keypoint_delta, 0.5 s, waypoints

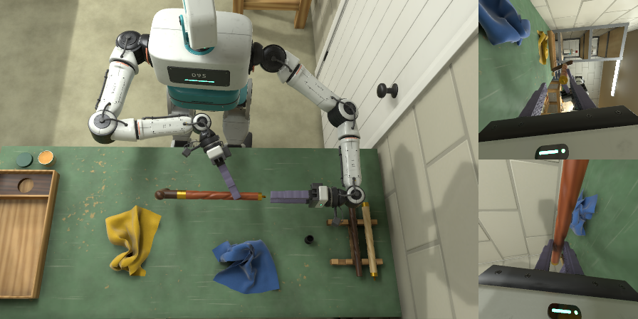R 31 1228 366, 45 31 -84, 0 94 34, 26. L 156 1241 363, -100 9 2, -9 -99 -8, 60. Base. Camera 1413, 3 93 37, 100 -3 0

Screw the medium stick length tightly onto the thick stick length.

R497493498503525511503476493 L531485507496591497551576489
